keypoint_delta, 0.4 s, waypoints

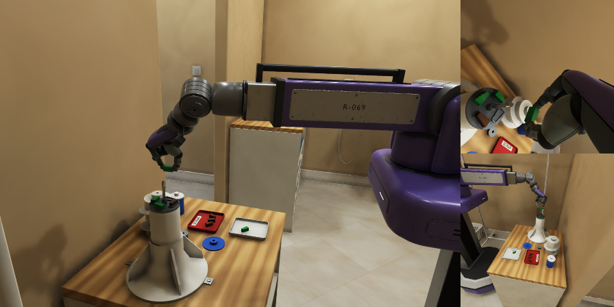R -158 265 709, 11 92 38, -96 0 29, 4, tips 15 29 122, 15 65 123, 7 32 70, -8 29 64, -17 31 56. Camera 584, 1 30 95, 100 -2 0

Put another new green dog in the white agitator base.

R498556498495500500504500497t501507498i501493499m500501501r500501499l501500502
